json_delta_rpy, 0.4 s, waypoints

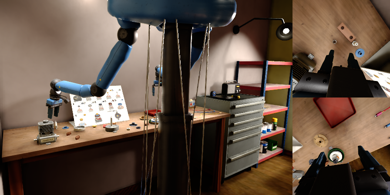R 635 -142 215, 0 0 -100, 0 -100 0, 94. L 394 686 118, 16 18 -97, 82 -57 3, 42. Base. Camera -1098 384 464, 96 -23 -15, -23 -97 1

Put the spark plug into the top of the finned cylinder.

{"right": {"position": {"x": 0.0, "y": -0.1, "z": -0.1}}, "left": {"position": {"x": 67.4, "y": -2.6, "z": -35.2}, "rotation": {"roll": 4.8, "pitch": -0.8, "yaw": -17.3}}}
